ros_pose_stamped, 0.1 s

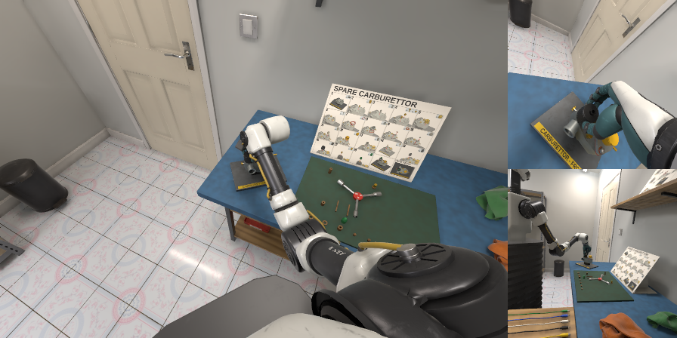R 579 -267 120, 5 1 -100, 99 11 5, 34, tips 14 21 124, 24 70 126, 6 71 126, -10 42 57, -22 42 51. Base. Head -26 49. Camera 69 -39 694, 58 -28 -76, -43 -90 0
pose: {position: {x: 0.5790, y: -0.2671, z: 0.1200}, orientation: {x: 0.666, y: 0.746, z: 0.021, w: 0.013}}
gripper: {position: 0.0341}
thumb: {thumb_x: 0.0144, thumb_y: 0.0214, thumb_z: 0.1244}
index: {index_x: 0.0240, index_y: 0.0705, index_z: 0.1258}
middle: {middle_x: 0.0059, middle_y: 0.0706, middle_z: 0.1258}
ring: {ring_x: -0.0096, ring_y: 0.0417, ring_z: 0.0568}
little: {little_x: -0.0217, little_y: 0.0416, little_z: 0.0513}
base: {forward: 0.0000, left: 0.0000, turn_left: 0.000}
head: {pan: -0.448, tilt: 0.851}

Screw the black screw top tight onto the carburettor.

pose: {position: {x: 0.5793, y: -0.2663, z: 0.1203}, orientation: {x: 0.821, y: 0.570, z: 0.013, w: 0.020}}
gripper: {position: 0.0195}
thumb: {thumb_x: 0.0170, thumb_y: 0.0295, thumb_z: 0.1232}
index: {index_x: 0.0232, index_y: 0.0655, index_z: 0.1252}
middle: {middle_x: 0.0059, middle_y: 0.0655, middle_z: 0.1244}
ring: {ring_x: -0.0101, ring_y: 0.0421, ring_z: 0.0562}
little: {little_x: -0.0214, little_y: 0.0413, little_z: 0.0516}
head: {pan: -0.446, tilt: 0.851}
